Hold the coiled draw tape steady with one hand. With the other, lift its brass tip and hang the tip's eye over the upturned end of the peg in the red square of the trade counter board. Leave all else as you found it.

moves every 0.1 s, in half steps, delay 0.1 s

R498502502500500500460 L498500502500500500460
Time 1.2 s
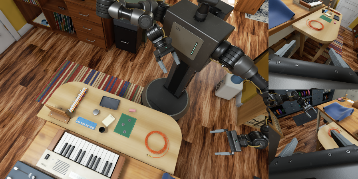C560 R560682386550552431428481434110e465637455 L621741297411545503501496600110e711704353

R493508487502506500460 L499488504500502500460
R483520463504516497460 L495470505500502502460
R472536436506524497460 L491450506498504502500
R464550415507528497460 L490434510498506502460
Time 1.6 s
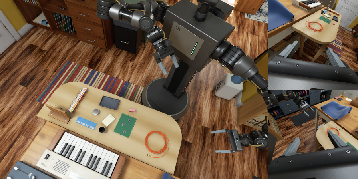C560 R558684381545553428423482438085e466638453 L621737298410544503502496600088e712703353

R460556406507530495460 L488424512498506502460
R459562404507532495466e532538431 L488420514501506504467
R460566406507532497500e536534432 L488418514501506504500
R462566407507532497500 L488420514499506504500
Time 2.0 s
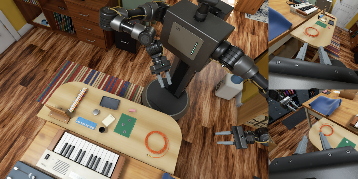C560 R551695362532556424412488454035e469646443 L619722300410543507506496600033e712700351

R463568409507532497500 L487420515499506504500
R461570412507532497500 L485420517499506504500
R461574414507532497500 L483422517499506504500
R461576414507532495500 L483422519499508504500
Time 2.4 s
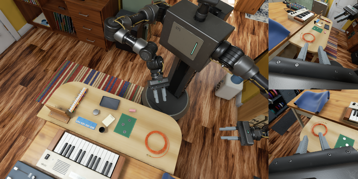C560 R544709344517560422404492474035e475655432 L617706303409540509509498600033e712697348

R464578415507532495500 L483422519
R464580419507532497500 L481424520501506504500
R467584423507532497500 L480422522499506504500
R468586427506532497500 L478424524499508504500
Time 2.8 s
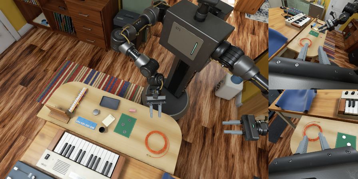C560 R537725327502564424400496495035e484665422 L614690306408538513513498599033e710694344

R469590433506532497500 L475426529499506504500
R470594437507532497500 L471428532501506504500
R474592448507532495500 L471436532499506504500
R480588461507532495500 L471446532499506504500
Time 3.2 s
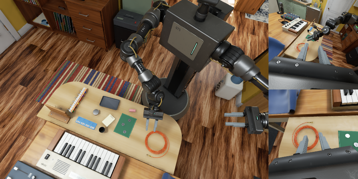C560 R531743313488569428401499516035e497677413 L609675311408536517518499598033e707689338

R486576478506528497500 L473462531498506502500
R492556491504522499500 L477476527500504502500
R494534499502514500500 L485488519500502502500
R496516503 L492496510
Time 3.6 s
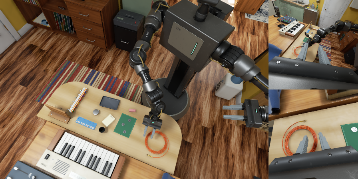C560 R529756309477572434406500533035e510686408 L605668316408535519521500598033e705685335

hold
hold
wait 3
L497500505
R497502505
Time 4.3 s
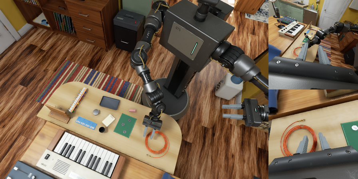C560 R528758309476572435406500534035e511688407 L604668317408534520521500598033e705685335

L496502503
hold
R500500502
hold
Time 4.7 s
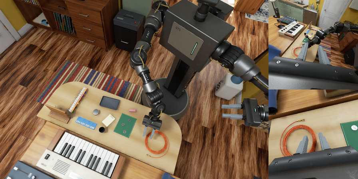C560 R528758309476572435406500534035e511688407 L604668317408534520521500598033e705685335

R499502504
R497508507
R497512507
R499512506 L496500503
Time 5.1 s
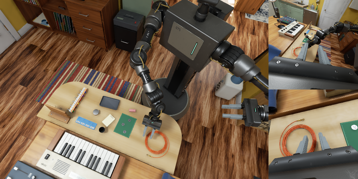C560 R528758310476572435406500534035e511688408 L604668317408534520521500598033e705685335

R499512506
R499512504
R498514502
R498514502
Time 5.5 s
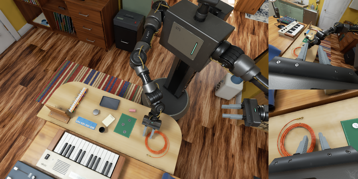C560 R528761310476572435406500534035e511690408 L604668317408534520521500598033e705685335

R499514504
R498512502
R498512502
R500514502
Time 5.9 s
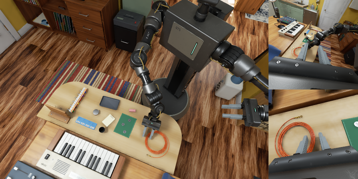C560 R528763310476572435406500534035e511691408 L604668317408534520521500598033e705685335

R501514504
R498500502
hold
hold
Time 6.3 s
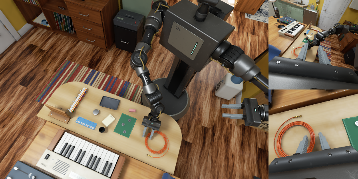C560 R528764310476572435406500534035e512692408 L604668317408534519521500598033e705685335

hold
hold
hold
hold
hold
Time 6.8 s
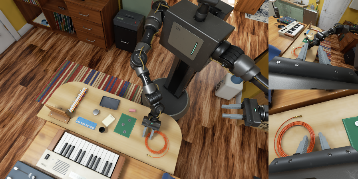C560 R528764310476572435406500534035e512692408 L604668317408534520521500598033e705685335

Le496514501
Le491518496
R498502502500498500465 Le489520494
L494514499500498498500
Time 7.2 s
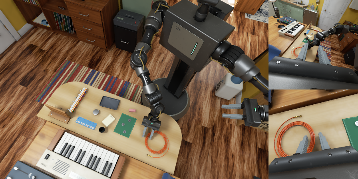C560 R528764310476572435406500534035e512692408 L604668317408534519521500598033e704687334

L491530494501496496500
L486552488501494494500
L481570483501492494500
L474580482501490494500
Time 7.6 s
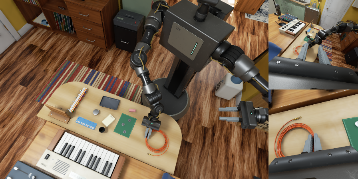C560 R528764310477572435406500534007e511692408 L602675315409537517518499598033e703689334

L472582483500490492500e498532511
R500498502 L469580486500490492500
R500494502 L465580488500490492500
R501484504502498498500 L462580491500488492500
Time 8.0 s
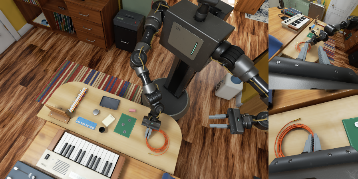C560 R528763310477572434406500533005e511691408 L597691312410541511511497599033e703694335

R500466502500494498500 L460576491500488492500
R498436502500492500500 L455574496500488490500
R498410502500490500500 L449568501500488490500
R498392502500488500500 L445564508500486490500
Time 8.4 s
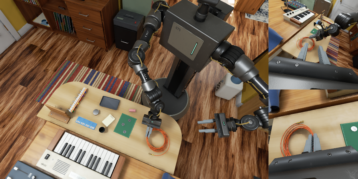C560 R528754310480572434404500530004e508687408 L588707310412547505504496600033e702694334

R500388502500486500500 L439562512500486490500
R500398502502486500500 L441550513500486492500e473462464
R498408502502488500500 L444542515500488492500e467484466
R497416505500490500500 L446534516500488492500
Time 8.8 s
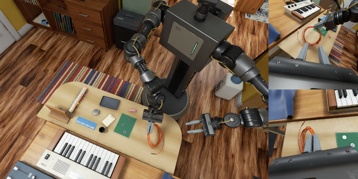C560 R528733310486572432402500521004e502674409 L578718312415552497494496600033e697686327

R492412512500488500500 L439530522502488491500
R484408521500484500500 L432530529502486489500
R465420541500482500500 L427526534502486487500
R447440563500482500500 L424522539502484487500
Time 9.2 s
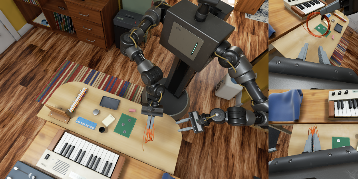C560 R527715313492572431401500511004e497662412 L566725316419558491485495599033e683697321

R433464578502480498500 L424514541502484487500
R429482585502480498500 L425510545501484486500e370498457
R429498587502480500500 L427504544501484486500e364464457
R429504587502478500500 L429500546501482486500e356442458
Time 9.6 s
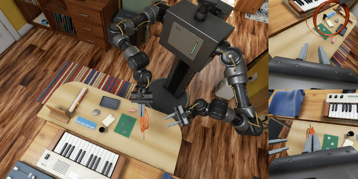C560 R514708328501573431400500499004e480658426 L551728324426565483474495597033e656705313

R432508582502478498500 L435496545501482486500e359412464
R436510579500478498500 L439494544501484486500e368378472
R443512574500478500500 L444494539501482486500e373356487
R449510567500476500500 L452494538503482485500e379356507
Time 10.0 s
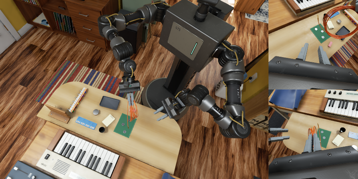C560 R501709344511573432401500484004e466660445 L538727332434571476463497593033e624688306

R457510553502478500500e475504552 L463494529501484486500e402382519
R467508541502484500500 L473494521502486487500e435418522
R480504524500492500500 L484494513e468454512
R494508511500496500500 Le494484503
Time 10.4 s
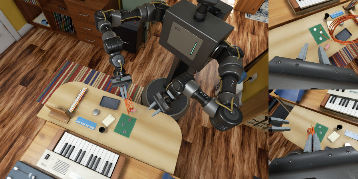C560 R493710354520573435404500471004e459661458 L531725338443576470454500589033e602663309

hold
hold
hold
hold
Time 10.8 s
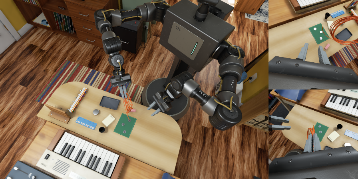C560 R493710354521573435405500470004e459662459 L531726338443577470453500588033e599661310

hold
hold
hold
hold
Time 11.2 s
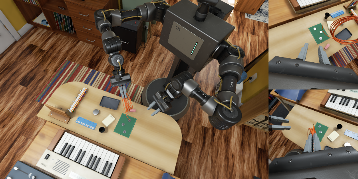C560 R493710354521573435405500470004e459662459 L531725338443577470453500588033e599661310

hold
hold
B500500497
B500500487
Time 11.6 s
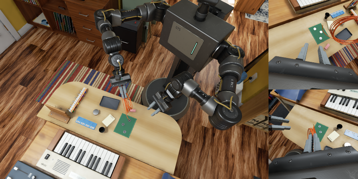C560 R493710354520573435405500470004e459662459 L531725338443577470453500588033e599661310

B500500471
R495502507 L493502505 B500500456
R488504512 B500500444
L487500517 B500500436
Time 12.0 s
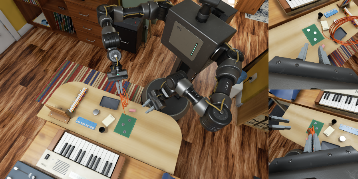C560 R485710364514574434402500479004e459662472 L520726344440576476462499593033e587661312

B500500430
B500500429
L499502506 B500500431
L502502502 B500499438
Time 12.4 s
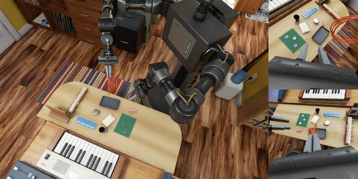C560 R466710393500573432400500500004e465663503 L497725366437577489482500598033e555660320

B500499448
B500499459
L501502504 B499499474
R500502500 B500499489
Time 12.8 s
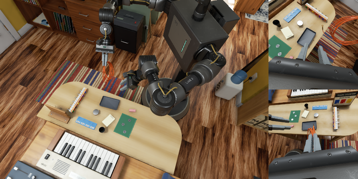C560 R459710413490573432401500514004e474663525 L485725382436577498496500600033e534660330

R503502495 L506502499 B507499498
R501502496 B519499502
B532499503
L489508504 B543500506
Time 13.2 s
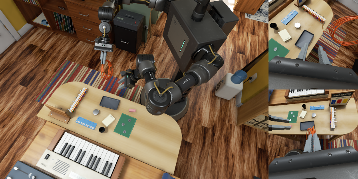C560 R455709414488573433401499516004e472663527 L481725382435576499498500600033e528660331

B552500506
B559500506
B564500505
B564500504
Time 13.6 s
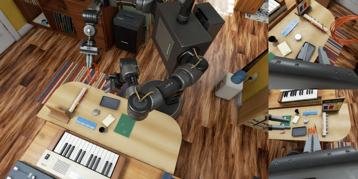C560 R432710406489573433401500516004e452663521 L458725375435576499498500600033e508660324

B564500504
B561500502
L493512487502498498500 B553500500
B544500503
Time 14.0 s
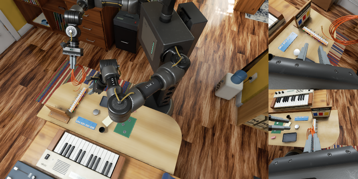C560 R408709403489572431401500515004e425663509 L434723372435576497498502600033e485663313

B534500504
B522500503
hold
hold
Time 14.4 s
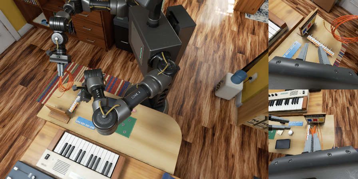C560 R394711392491574433401500514004e410663500 L421726361436577498496499600033e474664305

hold
hold
hold
hold
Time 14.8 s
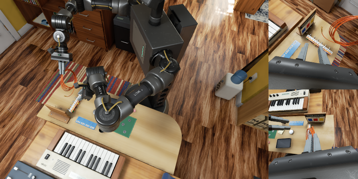C560 R395710393490573433401500515004e410663500 L423725362436577498496500600033e474664305

hold
L498500502
hold
hold
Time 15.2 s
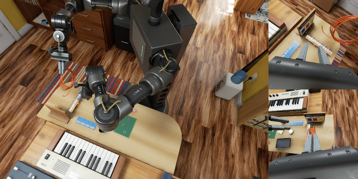C560 R395710395490573432401500515004e410663500 L422725363436577497496500600033e473664305

hold
L496504499
hold
hold
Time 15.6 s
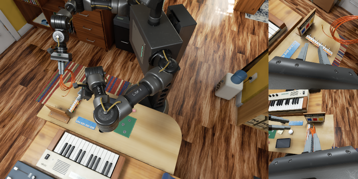C560 R395710394490573432401500515004e410663500 L422725363436577498496500600033e473664305

hold
R496504499 L494504499
hold
R495522495500492500500
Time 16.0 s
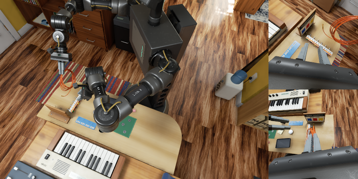C560 R395710394490573433401500515004e410663500 L422725363436577498496500600033e473664305

R492554487500482500500
R487588484500480498500
R483604487500484498500
R462598493500490500500
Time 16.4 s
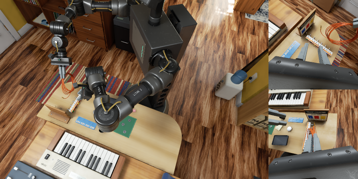C560 R394722392497573432400500504004e409668498 L422725363436577498496500600033e473664305

R432576495
R411562492 L484512503500496500500e487474517
R409562491 L465526509500492500500e474464533
R417572491 L444544517500488500500e459462553
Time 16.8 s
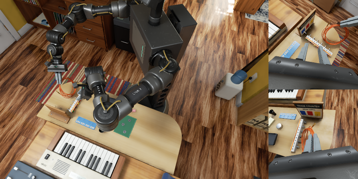C560 R381736391500573432400500501004e410676492 L420726363436577497495500600033e473664306

R425582492 L431558523500484500500e450468569
R440588493 L431564523500484500500e450494569
R454594492500502500500 L438564518500484500500e457514561
R468588494 L450552507500486500500e474520544
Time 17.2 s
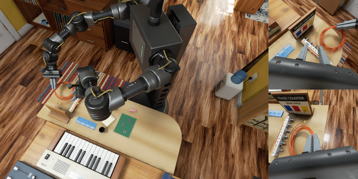C560 R368751390500573432400500501004e412683478 L408737368437577490484500599033e464662317

R478576494 L462538495500488500500
R485554495 L476522490
L488512492
hold
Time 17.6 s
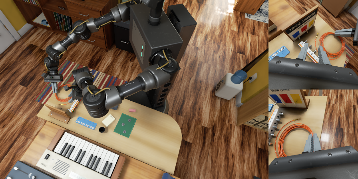C560 R366763390499573431400500501004e417691467 L402743367437577485477501597033e460667323

hold
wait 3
L496506499
L495508497
hold
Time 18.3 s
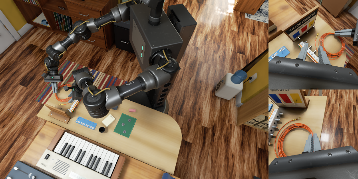C560 R366763390499573432400500502004e417691467 L402743367437576485478500597033e461667322

hold
L496506499
hold
L494506499502500500487
L476510501
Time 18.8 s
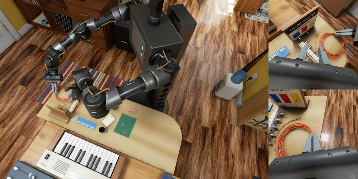C560 R366763390499573432400500502004e417691467 L402743367437577485478500597033e461667322

L453518501500502500500
L427532504
L411544503500504500500
L417556503
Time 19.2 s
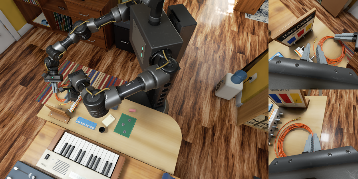C560 R366763390499573432400500502004e417691467 L392747367437577486478500598020e460670324

L435564502500504500500
L460560504
L478550502
L490532500502502502500
